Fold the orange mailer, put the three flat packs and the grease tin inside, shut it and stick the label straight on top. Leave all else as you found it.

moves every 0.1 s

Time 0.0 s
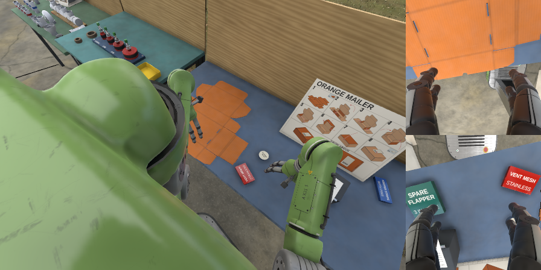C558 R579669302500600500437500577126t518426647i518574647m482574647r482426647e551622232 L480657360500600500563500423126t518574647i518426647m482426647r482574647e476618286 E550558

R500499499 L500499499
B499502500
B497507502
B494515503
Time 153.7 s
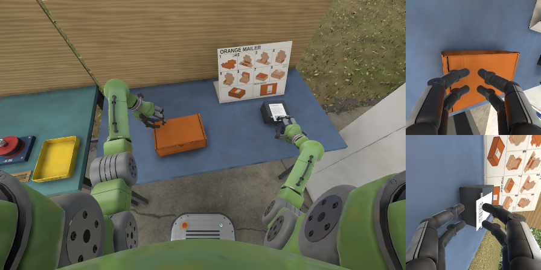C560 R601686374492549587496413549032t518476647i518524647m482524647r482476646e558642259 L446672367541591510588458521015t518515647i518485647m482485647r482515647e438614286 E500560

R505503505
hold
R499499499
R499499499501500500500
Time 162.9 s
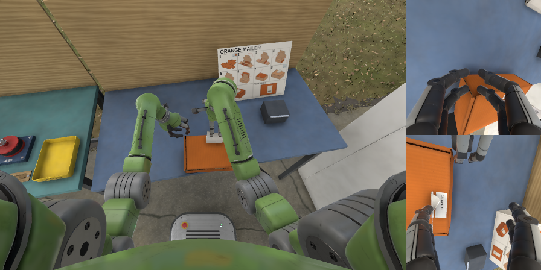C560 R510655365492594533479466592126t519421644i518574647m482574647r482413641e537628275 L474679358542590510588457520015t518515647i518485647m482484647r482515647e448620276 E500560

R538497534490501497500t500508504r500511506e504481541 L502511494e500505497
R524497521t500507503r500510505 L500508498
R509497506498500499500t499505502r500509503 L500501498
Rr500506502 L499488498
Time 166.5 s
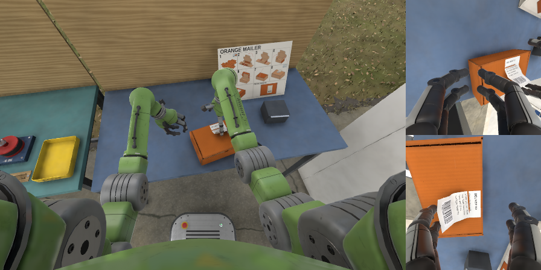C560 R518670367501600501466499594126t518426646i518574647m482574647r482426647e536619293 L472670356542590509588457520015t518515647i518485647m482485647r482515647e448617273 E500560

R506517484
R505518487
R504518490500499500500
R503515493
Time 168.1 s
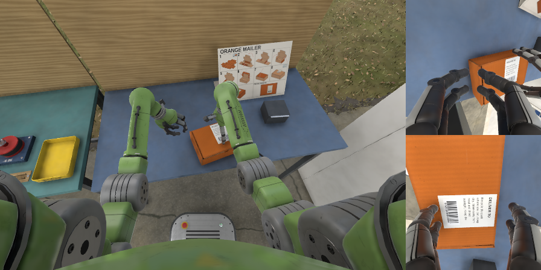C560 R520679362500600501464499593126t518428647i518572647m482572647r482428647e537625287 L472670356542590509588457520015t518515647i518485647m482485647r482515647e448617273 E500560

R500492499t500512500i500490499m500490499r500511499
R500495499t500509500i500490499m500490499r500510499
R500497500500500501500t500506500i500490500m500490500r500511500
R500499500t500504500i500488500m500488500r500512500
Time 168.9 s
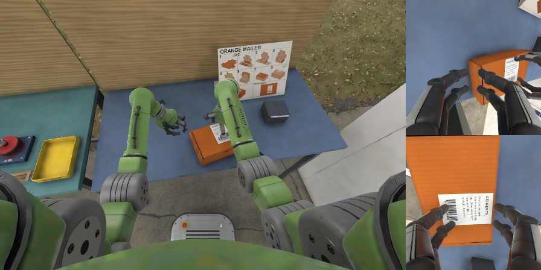C560 R520677363500600502464498593079t518449647i518544647m482544647r482457647e537624287 L472670356542590509588457520015t518515647i518485647m482485647r482515647e448617273 E500560

R500500500t500509500i500488500m500488500r500512500
R500500501t500509500i500489500m500489500r500510500
R500501501501499500500t500509500i500495500m500495500r500505500
R500502500t500511500i500496500m500496500r500504500
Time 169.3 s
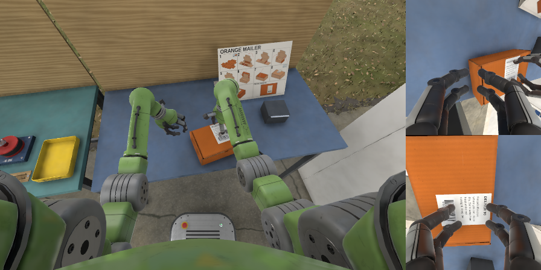C560 R520678364500600502464498593055t518461647i518531647m482531647r482469647e537624288 L472670356542590509588457520015t518515647i518485647m482485647r482515647e448617273 E500560

R500505499t500501500
R500507499t500506499i500487497m500486497r500513497
R500509499t500503500i500499500m500499500r500501500
R500509499t500505500
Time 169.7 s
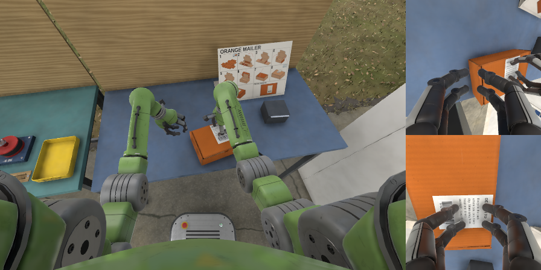C560 R520681364500600502463498593040t518468646i518524646m482523646r482477645e537625288 L472670356542590509588457520015t518515647i518485647m482485647r482515647e448617273 E500560

R500507499t500504500
R500503499t500505500 L501500499
R501498499i500504501r500497501
R501494498t500503500m500504501
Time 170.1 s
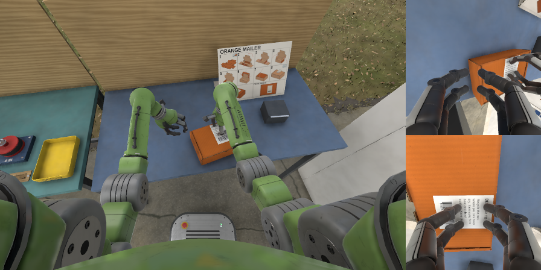C560 R520681364500600502463498593039t518472647i518527646m482527647r482472647e537625288 L472670357542590509588457520015t518515647i518485647m482485647r482515647e448617274 E500560

R503494491t501500500m500502500r500499500
R506498483t500499500i500501500
R505504486i500499500m500499500
R502508494
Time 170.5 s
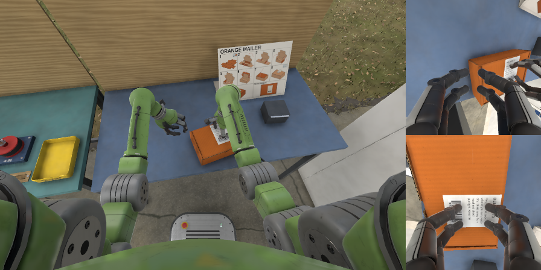C560 R521681360500600503463497593041t518472647i518529647m482529647r482471647e539627283 L472670356542590509588457520015t518515647i518485647m482485647r482515647e448617273 E500560

R501507499
R501504500
R501498499
R501494498m500501500
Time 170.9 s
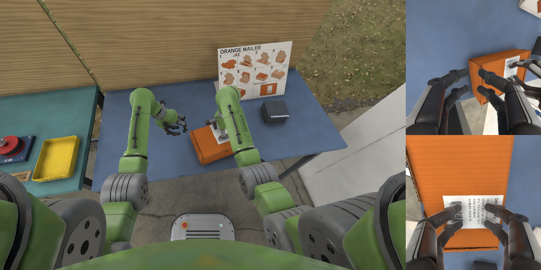C560 R521681360500600503463497593041t518472647i518528647m482528647r482471647e539627283 L472670357542590509588457520015t518515647i518485647m482485647r482515647e448617274 E500560

R504494491e502505494 Le500499501
R506498483
R505505486
R502508495
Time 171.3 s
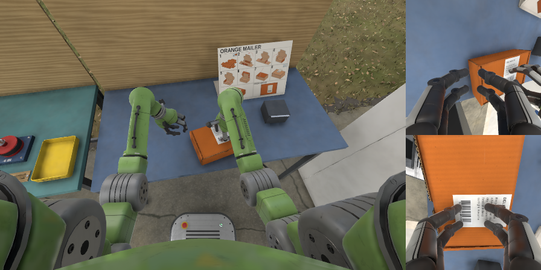C560 R523680355500600503463497593041t518472647i518528647m482529647r482471647e540629279 L472669356542590509588457520015t518515647i518485647m482485647r482515647e448616273 E500560

R500507499
R500503499i500501500
R500498499
R500490499i500502500
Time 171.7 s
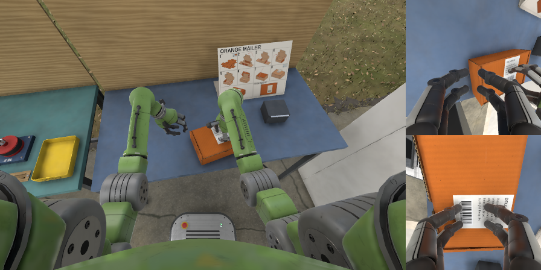C560 R523681355500600503463497593040t518472647i518528646m482529647r482471647e540629279 L472670356542590509588457520015t518515647i518485647m482485647r482515647e448616273 E500560

R500476499
R500468498
R500477498
R500491499i500499500
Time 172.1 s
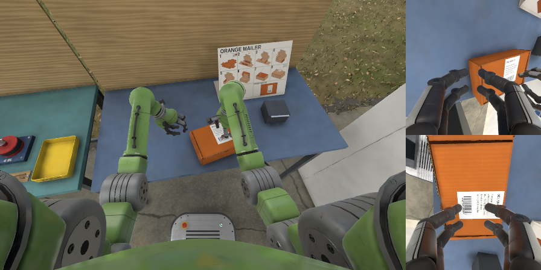C560 R523671355500600503463497593041t518472647i518529646m482529647r482471647e540625280 L472669356542590509588457520015t518515647i518485647m482485647r482515647e448616273 E500560

hold
hold
hold
hold
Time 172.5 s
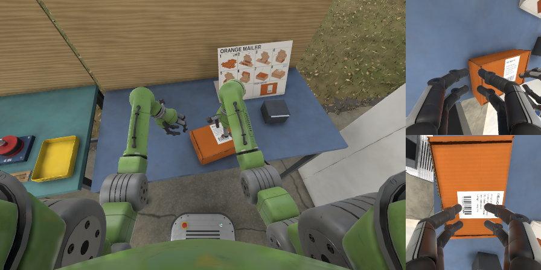C560 R523671355500600502463498593041t518472647i518528646m482529647r482471647e539625280 L472670356542590509588457520015t518515647i518485647m482485647r482515647e448616273 E500560

R511484500t500494500i500506500m500505500r500495500 L496494497t500505500i500495500m500495500r500505500
R522470503t500488500i500511500m500511500r500489500 L492489495t500510500i500490500m500490500r500510500
R530469505t500484500i500516500m500516500r500484500 L491487495t500515500i500485500m500485500r500515500
R534476507t500483500i500518500m500518500r500482500 L491488495t500517500i500483500m500483500r500518500
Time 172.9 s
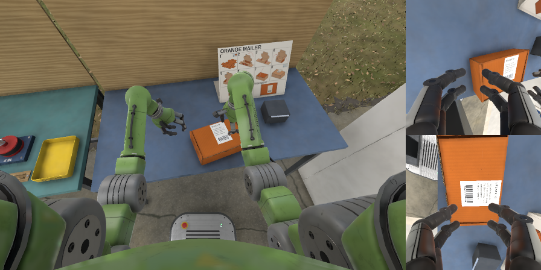C560 R531662357499600503463497593062t518460647i518538647m482538647r482462647e542621282 L469666355542590510588457520033t518525647i518476647m482476647r482524647e447615272 E500560

R539484508t500483500i500518500m500518500r500482500 L491488496t500517500i500482500m500482500r500518500
R542489509t500483500i500518500m500518500r500482500 L491488496t500517499i500481499m500481499r500519499
R543491509t500483500i500518500m500518500r500482500 L490488496t500517499i500481499m500481499r500519499
R543491509t500483500i500518500m500518500r500482500 L491489496t500517500i500481500m500481500r500519500
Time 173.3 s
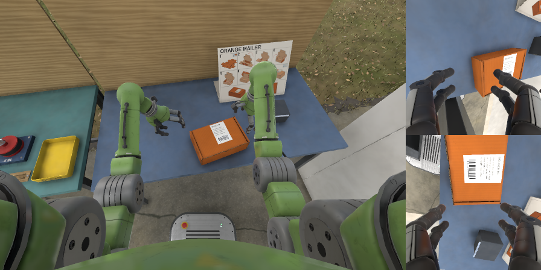C560 R548656361499600502463498593107t518438647i518561647m482561647r482439647e548617286 L465661354542590510588457520078t518547647i518454647m482453647r482547647e446612271 E500560

R543491509t500491500i500513499m500513499r500487499e516489512 L495493496t500515500i500482500m500482500r500518500
R540492508t500494500e509491507 Lt500516500i500482500m500482500r500518500e500502502
R525494504t500496500i500502500 Lt500515500i500484499m500484499r500515499
Rt500498500
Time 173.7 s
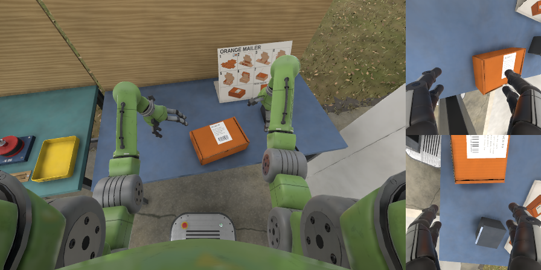C560 R563654364499600502463498593126t518426647i518574646m482574646r482426646e553614290 L463660353542590509588457520123t518569647i518430647m482430647r482570647e445613271 E500560

R500498500 Lt500505500i500496500m500496500r500504500
hold
hold
hold
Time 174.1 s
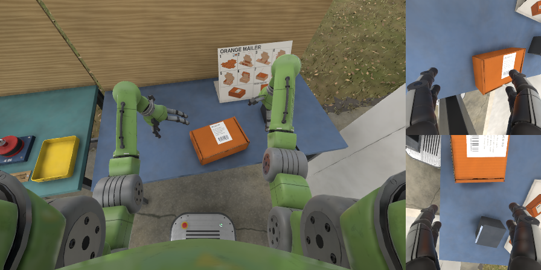C560 R564653364500600502463498593126t518426647i518574647m482574646r482426646e554614290 L464660353542590509588457520126t518574647i518426647m482426646r482574647e446613271 E500560

hold
R499499498
hold
hold
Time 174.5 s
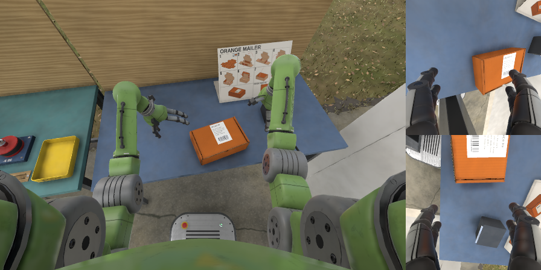C560 R563653364500600502463498593126t518426647i518574647m482574646r482426646e553614289 L464660353542590509588457520126t518574647i518426647m482426647r482574647e446613271 E500560

hold
hold
hold
hold
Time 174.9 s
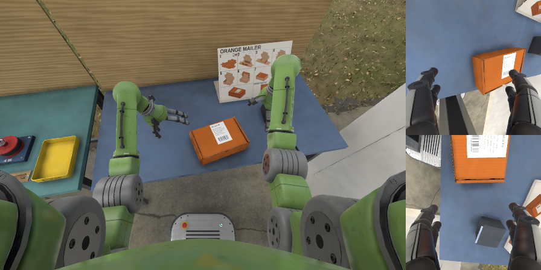C560 R563653364500600502463498593126t518426647i518574647m482574646r482426646e553614289 L464660353542590509588457520126t518574647i518426647m482426647r482574647e446613271 E500560

hold
hold
hold
hold
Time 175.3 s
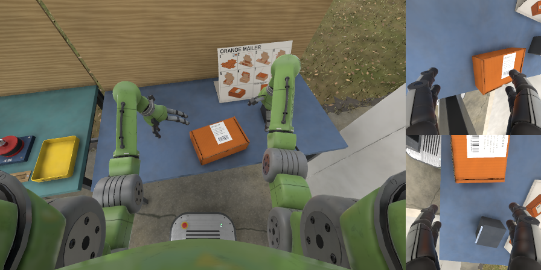C560 R563653364500600502463498593126t518426647i518574647m482574646r482426646e553614289 L464660353542590509588457520126t518574647i518426647m482426647r482574647e446613271 E500560

done
